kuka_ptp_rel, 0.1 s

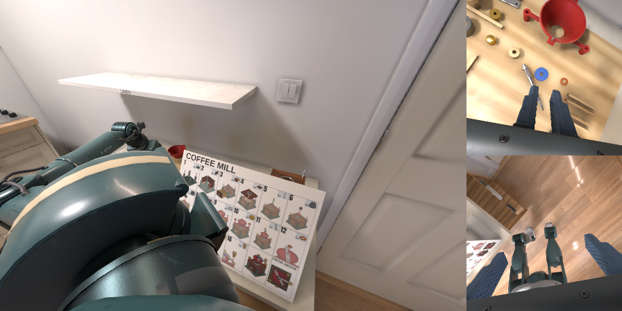R joints 136 36 -104 99 -52 98 -119, 391 -143 418, 0 0 -100, 0 -100 0, 110. L joints 113 134 -104 84 -103 62 3, 126 771 125, 35 34 -87, 77 -64 6, 18. Torso joints 413. Base. Head 57 34. Camera 77 74 559, 45 69 -56, 84 -54 0

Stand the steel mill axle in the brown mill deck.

R: PTP_REL {A1 -0.03, A2 0.01, A3 -0.02, A4 0.06, A5 -0.03, A6 -0.06, A7 0.03}
L: PTP_REL {A1 1.07, A2 0.59, A3 -3.06, A4 1.71, A5 -6.72, A6 -2.55, A7 9.30}
